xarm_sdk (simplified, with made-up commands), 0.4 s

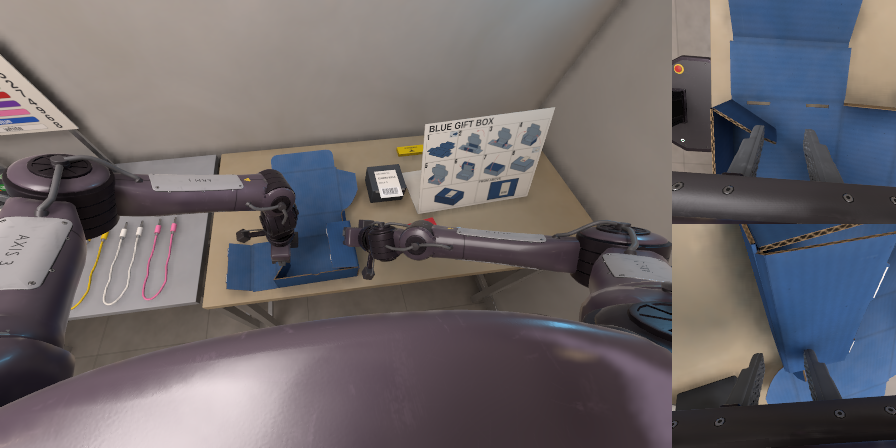R 466 -107 93, 56 20 -80, 2 97 25, 40. L 430 109 79, 2 14 -99, 100 -1 2, 40. Base. Camera 121 -10 772, 49 -6 -87, -13 -99 0
right.set_servo_cartesian([465.7, -107.0, 93.1, 162.5, 32.7, 169.2])
right.set_gripper_position(310)
left.set_servo_cartesian([430.2, 109.0, 79.4, 179.1, -8.3, 89.4])
left.set_gripper_position(309)
base.move(0.0, 0.0, 0.0)

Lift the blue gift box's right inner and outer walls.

right.set_servo_cartesian([463.6, -114.6, 141.2, 162.7, 32.3, 169.5])
right.set_gripper_position(312)
left.set_servo_cartesian([429.6, 109.2, 76.9, 178.9, -8.2, 89.5])
left.set_gripper_position(310)
base.move(0.0, 0.1, 0.0)
